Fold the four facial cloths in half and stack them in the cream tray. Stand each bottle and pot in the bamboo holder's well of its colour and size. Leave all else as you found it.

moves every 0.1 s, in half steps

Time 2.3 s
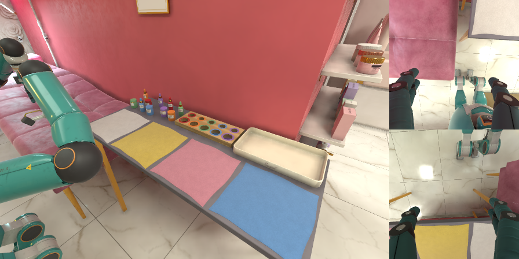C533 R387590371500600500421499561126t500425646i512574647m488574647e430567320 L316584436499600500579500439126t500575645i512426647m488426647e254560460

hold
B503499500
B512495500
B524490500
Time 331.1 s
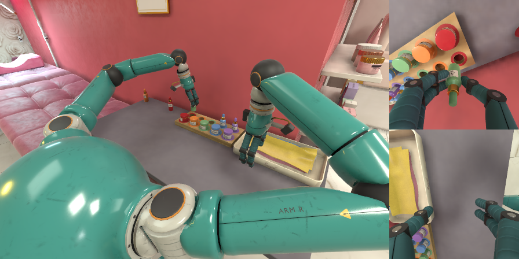C533 R539588351506600507438509422079t500451646i512547646m488547647e562556282 L492598458524597509462501593019t500519645i512482646m488483646e406556441

L542500470
L542500470
L542500468
L542500468
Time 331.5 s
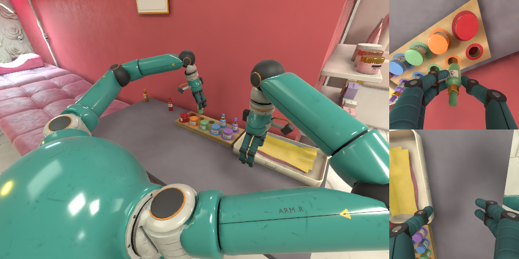C533 R539588351506600507438509422079t500451646i512547646m488547647e562556282 L502598451524597509462500593019t500519645i512482646m488483646e414555439

L542500468
L542502470
L538506473
L532514477
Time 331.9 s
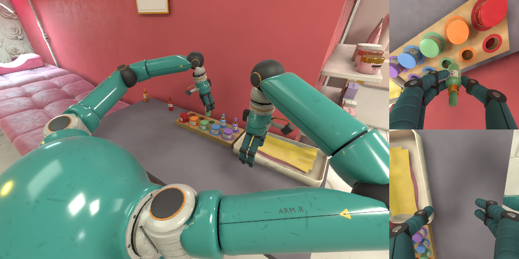C533 R539588351506600507438509422079t500451646i512547646m488547647e562556282 L510599445524597509462500593019t500519645i512482646m488483646e423555436

L525520483
L514524489
L508524492
L503520497
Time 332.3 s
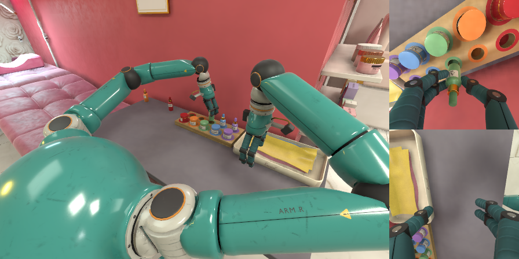C533 R539588351506600507438509422079t500451646i512547646m488547647e562556282 L514603442524597509462500593019t500519645i512482646m488483646e426557435

L502514501
hold
L500502500
hold
hold
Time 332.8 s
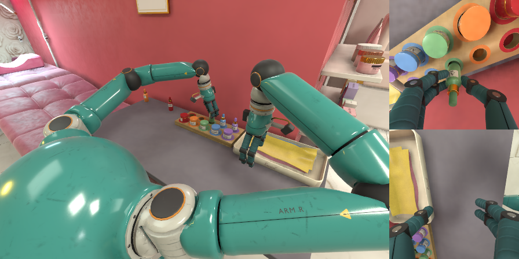C533 R539588351506600507438509422079t500451646i512547646m488547647e562556282 L514605442524597509462500593019t500519645i512482646m488483646e426558435

L498500499
L496502498
L498506499
L500508500
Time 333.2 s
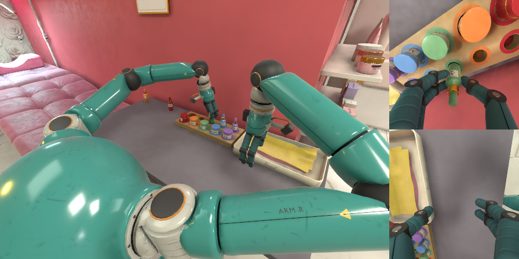C533 R539588351506600507438509422079t500451646i512547646m488547647e562556282 L514606442524597509462500593019t500519645i512482646m488483646e426559436

L500510500
L500510500
L500508500
L500508500
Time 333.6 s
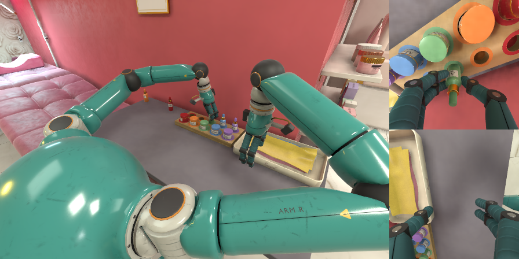C533 R539588351506600507438509422079t500451646i512547646m488547647e562556282 L514608442524597509462500593019t500519645i512482646m488483646e425560436

L500510500
L500510500
L500508500
L500508500
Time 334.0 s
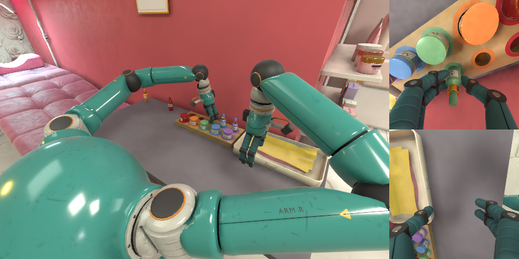C533 R539588351506600507438509422079t500451646i512547646m488547647e562556282 L514610442524597509462500593019t500519645i512482646m488483646e425561436

L500506500
L500504500
hold
hold
Lt500494499i500504499m500506498
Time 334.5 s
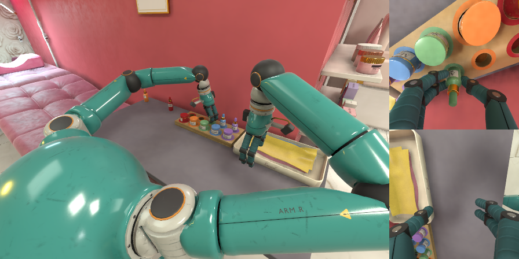C533 R539588351506600507438509422079t500451646i512547646m488547647e562556282 L514611442524597509462500593019t500519645i512482646m488483646e425561436

Lt500498500i500501500m500502500
Lt500501500i500499500m500499500
L500502500t500502500i500498500m500498500
Lt500503500i500496500m500497500
Lt500504500i500495500m500496500
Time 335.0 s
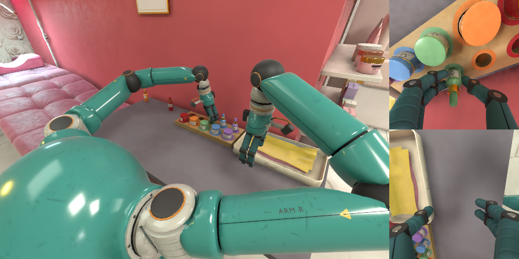C533 R539588351506600507438509422079t500451646i512547646m488547647e562556282 L514611442524597509462501593024t500522646i512480646m488481647e425561436

Lt500504500i500495500m500493500
Li500496500
hold
hold
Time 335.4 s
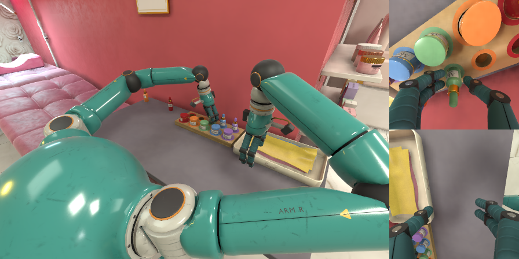C533 R539588351506600507438509422079t500451646i512547646m488547647e562556282 L514611442524597509462501593034t500526646i512475646m488475647e425561437

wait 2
L500492500
L500484500
L501476498
L501472498
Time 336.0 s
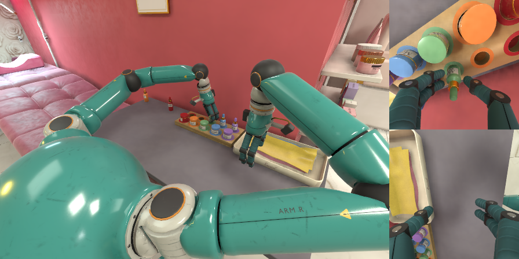C533 R539588351506600507438509422079t500451646i512547646m488547647e562556282 L514608442524597509462501593034t500526646i512475646m488475647e425560436

L500466500
L500460500
L497454501
L495452502
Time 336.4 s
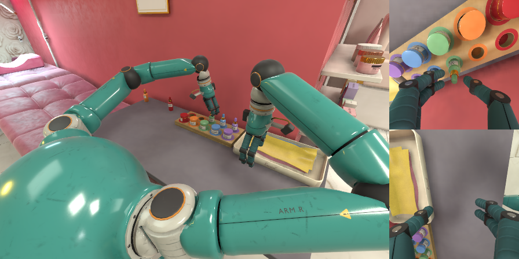C533 R539588351506600507438509422079t500451646i512547646m488547647e562556282 L514600442524597509462501593034t500526646i512475646m488474647e426556435

L484454511
L471458522
L453472532e460482511
L441488539500498500500
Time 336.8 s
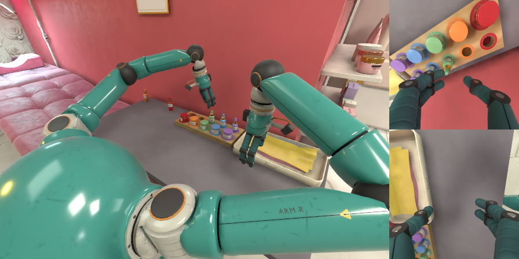C533 R539588351506600507438509422079t500451646i512547646m488547647e562556282 L508591446524597509462500593034t500526646i512475646m488474647e421552435

L437496544500496500500
L434500545499494502500
L434500545499490502500
L434498545500488500500t500503500i500497500m500498500
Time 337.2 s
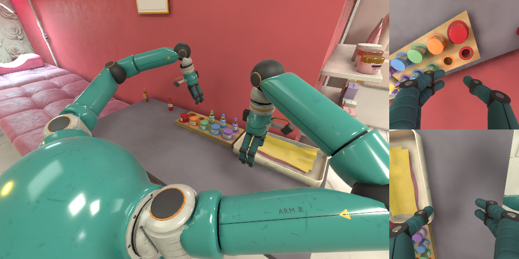C533 R539588351506600507438509422079t500451646i512547646m488547647e562556282 L494591456523597510458500591034t500526646i512475646m488474647e408552439

L433498547500486500500
L431498546500482500500m500498500
L432498544500480500500
L434498545500480500500
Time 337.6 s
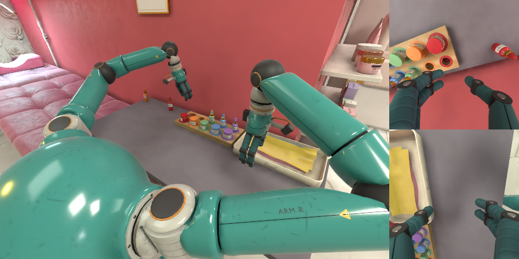C533 R539588351506600507438509422079t500451646i512547646m488547647e562556282 L479590466522597513447501585039t500529646i512472647m488472647e396553441

L433498547499480502500
L433498547499478502500e453498497
L431498546500478500500e453498497
L434498545500478500500e456502496
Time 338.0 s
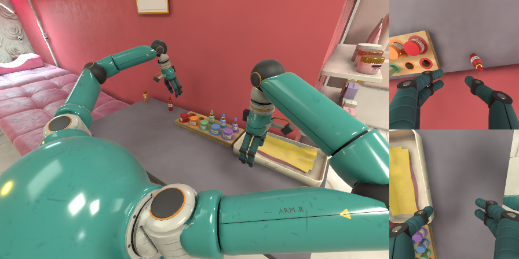C533 R539588351506600507438509422079t500451646i512547646m488547647e562556282 L465590476520597517434501575040t500529646i512472647m488472647e386553441

L434500545500478500500e462504496
L435500548502478501500e465504495
L436498550502478501500e473502497
L438500551500480500500e477500497
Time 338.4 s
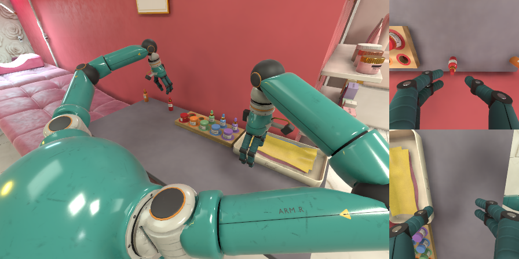C533 R539588351506600507438509422079t500451646i512547646m488547647e562556282 L452590485517597520424500565040t500529646i512472647m488472647e378554440

L439502554500482500500
L443502556500482500500
L442504557500484500500
L443504556502486501500
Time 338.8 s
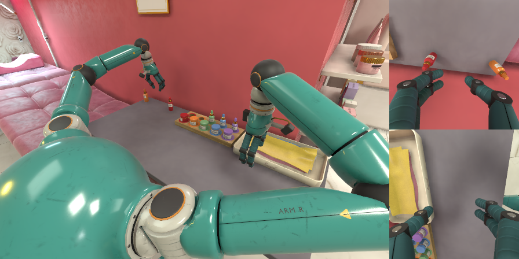C533 R539588351506600507438509422079t500451646i512547646m488547647e562556282 L438590499515597521415501553040t500529646i512472647m488472647e375555440

L441502555501488503500
L441502555499492502500
L443502556500496500500
L443504556
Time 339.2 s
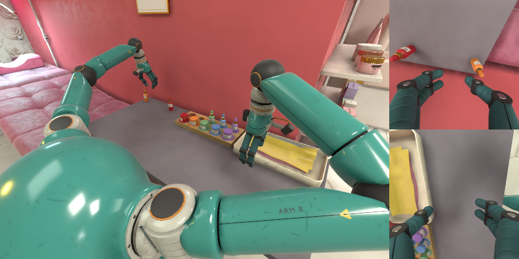C533 R539588351506600507438509422079t500451646i512547646m488547647e562556282 L425591511513597522412501547040t500529646i512472647m488472647e376556440

L443506554502498501500
L448510549
L461526539
L473542527
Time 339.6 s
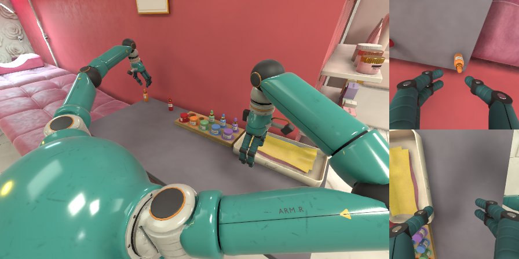C533 R539588351506600507438509422079t500451646i512547646m488547647e562556282 L414594521513597522411501547040t500529646i512472647m488472647e380558441

L485550515
L493550506
L500546500
L500540500
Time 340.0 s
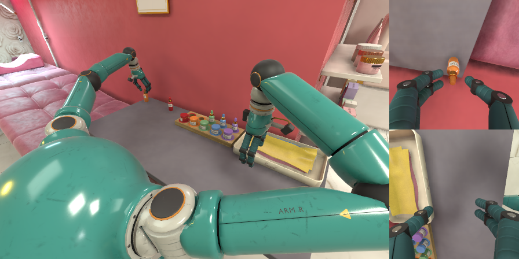C533 R539588351506600507438509422079t500451646i512547646m488547647e562556282 L412604523512597523411500546040t500529646i512472647m488472647e377562442

L500534500
L500530500
L500524500
L500518500
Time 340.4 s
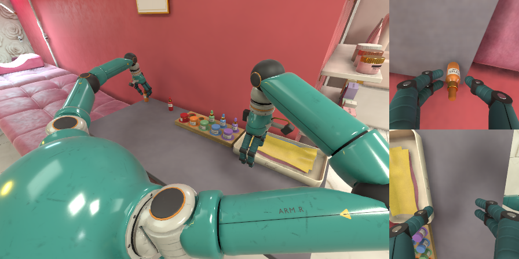C533 R539588351506600507438509422079t500451646i512547646m488547647e562556282 L412611523512597523411500546040t500529646i512472647m488472647e375565442

L500510500
hold
hold
Lt500495500i500504500m500505500
Lt500494500i500505500
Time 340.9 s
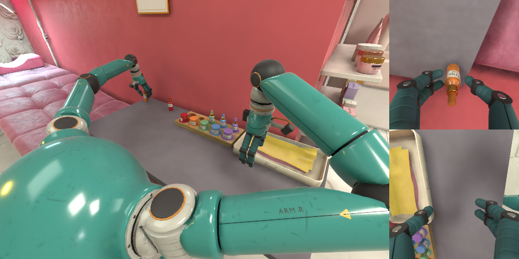C533 R539588351506600507438509422079t500451646i512547646m488547647e562556282 L412612523512597523411500546038t500528646i512473646m488473647e375565442

Lt500494500i500505500m500505500
Lt500494500i500505500m500505500
Lt500494500i500505500m500505500
Lt500494500i500505500m500505500
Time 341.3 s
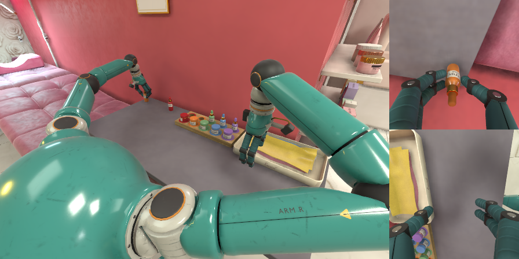C533 R539588351506600507438509422079t500451646i512547646m488547647e562556282 L412612523512597523411500546024t500520646i512479646m488479647e375565442

Lt500497500i500505500m500501500
Lt500500499i500505500
Lt500495498i500502499m500504498
Lt500491497i500503498m500507498
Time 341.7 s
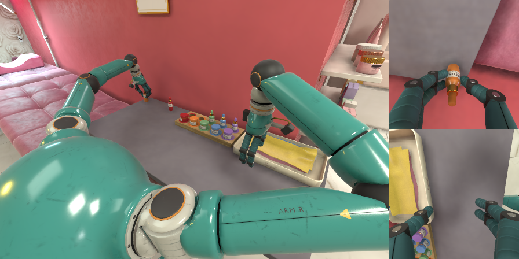C533 R539588351506600507438509422079t500451646i512547646m488547647e562556282 L412612523512597523411500546022t500520646i512482647m488480647e375565442

hold
Li500504499
Lt500493498
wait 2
L500494500m500507498
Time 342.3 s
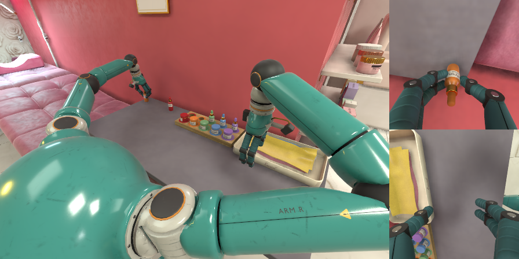C533 R539588351506600507438509422079t500451646i512547646m488547647e562556282 L412612523512597523411500546020t500518646i512481647m488480647e375565442

L501486498t500492497i500505498
L503476499
L503470499
L504466495m500508498
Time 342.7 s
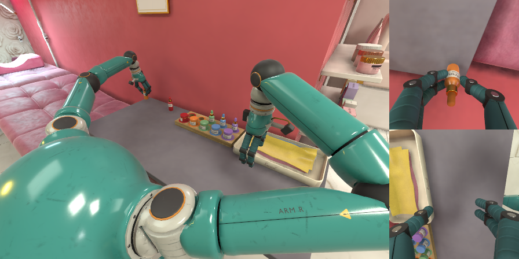C533 R539588351506600507438509422079t500451646i512547646m488547647e562556282 L413607523513597523411500546020t500518646i512481646m488480647e376564442

L507464490t500491496i500506498m500509497e502478496
L513462482
L520462474t500491497
L529468465500502500500
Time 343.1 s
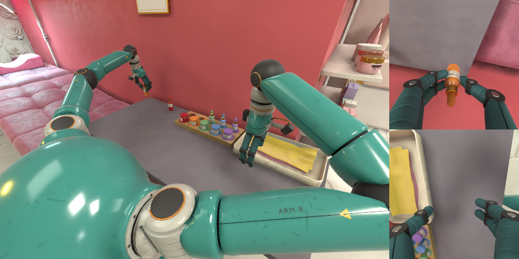C533 R539588351506600507438509422079t500451646i512547646m488547647e562556282 L416599518512597523411500546020t500518645i512481646m488480647e375560441

L535476456500504500500
L540482450500506500500
L544486445498510499500
L546488441498512499500
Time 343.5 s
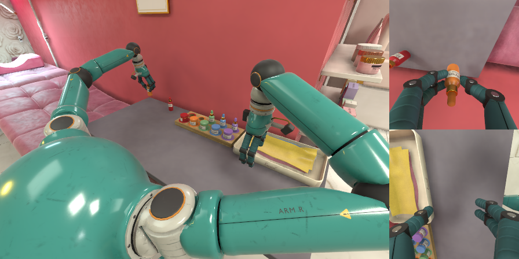C533 R539588351506600507438509422079t500451646i512547646m488547647e562556282 L424596509513597523414500551020t500518646i512481646m488480647e370558439

L547490442498514499500
L547490444500516500500
L546490441500518500500
L546490441498520499500
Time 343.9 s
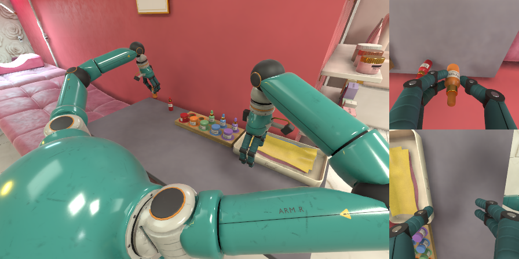C533 R539588351506600507438509422079t500451646i512547646m488547647e562556282 L435593494516597521421500562020t500518646i512481646m488480647e368557438

L545490443498522499500
L548490445498522499500e509488500
L551492448500522500500
L556494453500522500500
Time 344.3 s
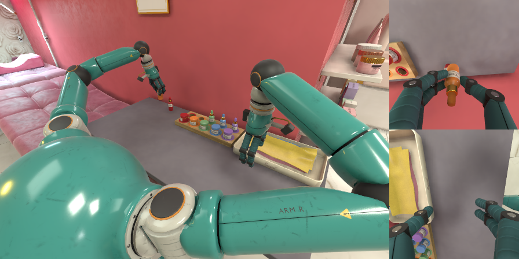C533 R539588351506600507438509422079t500451646i512547646m488547647e562556282 L446591482519597518432500574020t500518646i512481646m488480647e370555438

L560496454498522499500
L563498460498522499500
L565500463500522500500
L566502466500522500500
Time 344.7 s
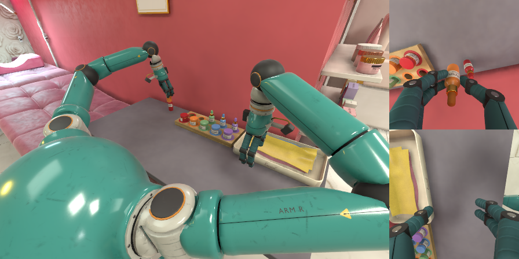C533 R539588351506600507438509422079t500451646i512547646m488547647e562556282 L457591475522597514444500583020t500518646i512481646m488480647e378555440

L567504468500520500500
L568504469500518500500e549496504
L568502469500516500500e552492501
L567502466500514500500
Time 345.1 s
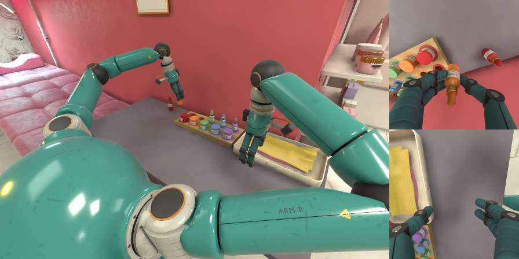C533 R539588351506600507438509422079t500451646i512547646m488547647e562556282 L474592467523597511457500590020t500518646i512481646m488480647e389554441

L566504466501510498500
L566506466501508498500
L565506467500506500500
L560506468
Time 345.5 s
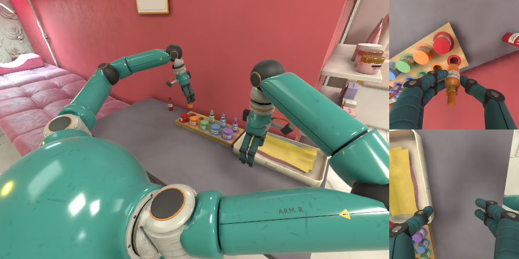C533 R539588351506600507438509422079t500451646i512547646m488547647e562556282 L488593459524597510462500592020t500518646i512481646m488480647e401554441

L556508468
L550514472
L543520477
L531528483
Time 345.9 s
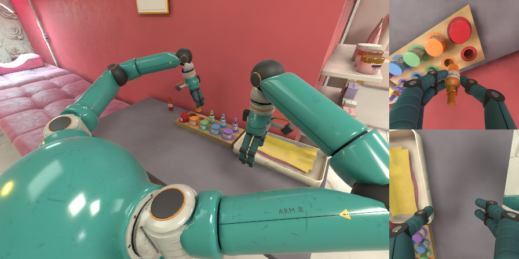C533 R539588351506600507438509422079t500451646i512547646m488547647e562556282 L498597454524597510462500592020t500518646i512481646m488480647e411555440

L524532486
L515530491
L507526494
L501524498
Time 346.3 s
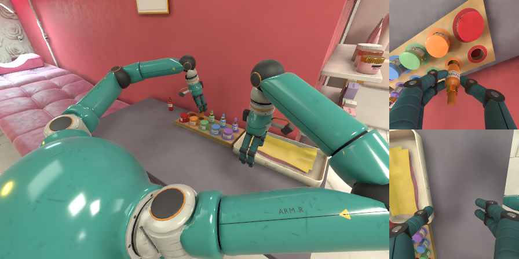C533 R539588351506600507438509422079t500451646i512547646m488547647e562556282 L501603452524597510462500592020t500518646i512481646m488480647e413558440

L500518500
L500510500
hold
L500500500
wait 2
L500500500
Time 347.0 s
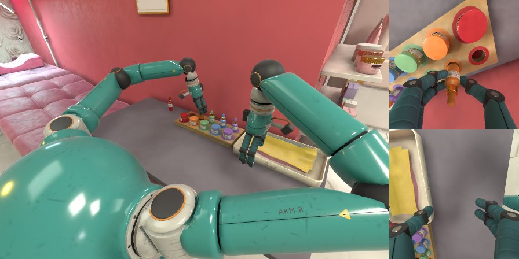C533 R539588351506600507438509422079t500451646i512547646m488547647e562556282 L501605452524597510462500592020t500518646i512481646m488480647e413559440

L500502500
L500506500
L500508500
L499508502
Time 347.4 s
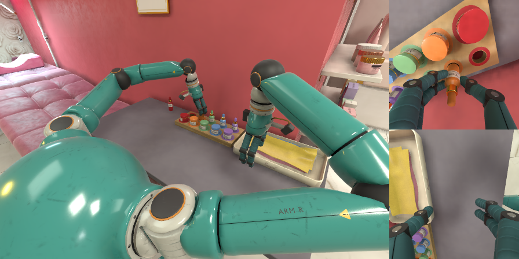C533 R539588351506600507438509422079t500451646i512547646m488547647e562556282 L501606452524597510462500592020t500518646i512481646m488480647e413559440

L499508502
L500510500
L500510500
L500508500
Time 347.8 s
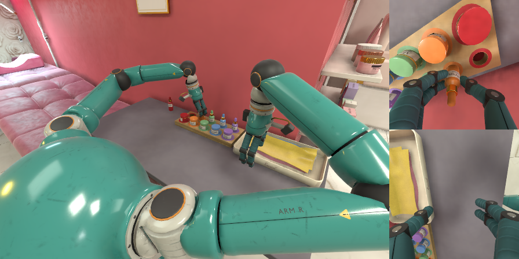C533 R539588351506600507438509422079t500451646i512547646m488547647e562556282 L501608452524597509462500592020t500518646i512481646m488480647e413560441

L500508500e500498500
L500508500e500498500
L500506500e496500500
L500508500e502502501
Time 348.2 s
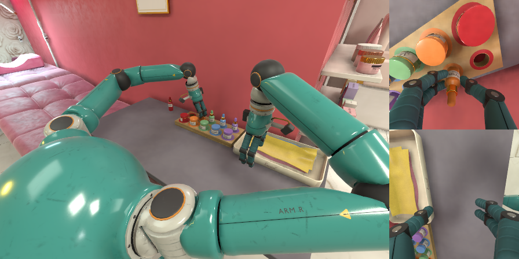C533 R539588351506600507438509422079t500451646i512547646m488547647e562556282 L501610452524597510462500592020t500518646i512481646m488480647e412560441

hold
hold
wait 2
Lt500496499i500503499m500504499
Lt500499500i500501500m500501500
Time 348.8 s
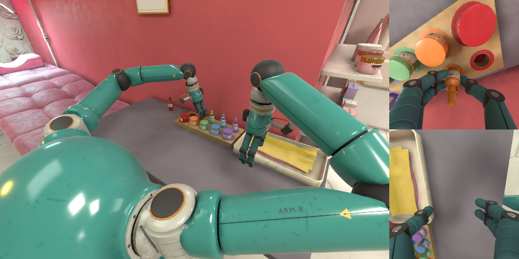C533 R539588351506600507438509422079t500451646i512547646m488547647e562556282 L501611452524597510462500592020t500518646i512481646m488480647e413560441

Lt500501500i500498500m500498500
L500500500t500502500i500497500m500497500
Lt500504500i500496500m500496500
Lt500507500i500494500m500495500
Lt500506499i500496500m500497499
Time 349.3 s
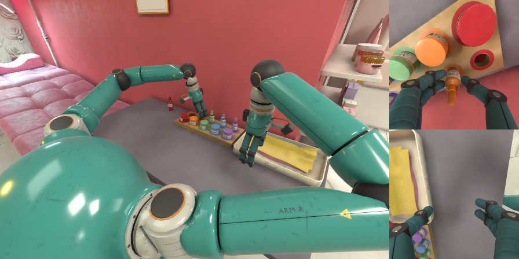C533 R539588351506600507438509422079t500451646i512547646m488547647e562556282 L501611452524597510462500592027t500522646i512478646m488476647e413560441

Li500498500
hold
hold
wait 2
L500494500
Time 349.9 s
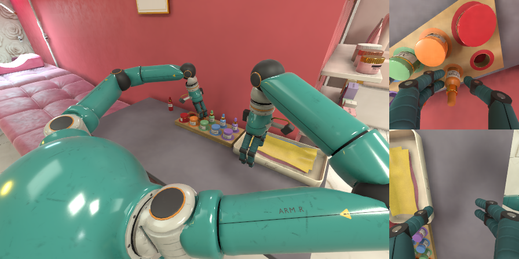C533 R539588351506600507438509422079t500451646i512547646m488547647e562556282 L501611452524597510462500592035t500527645i512475646m488474646e412560441

L500486500
L500476500
L501468498
L501462498
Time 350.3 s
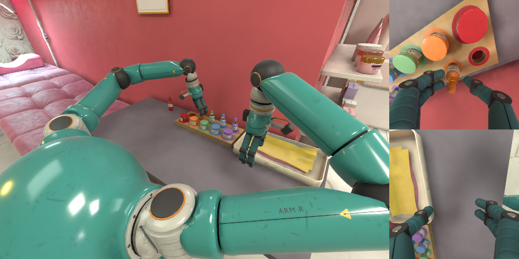C533 R539588351506600507438509422079t500451646i512547646m488547647e562556282 L501605452524597510462500592035t500527645i512475646m488474646e413559440

L500456500
L497450503
L490446509
L476454520
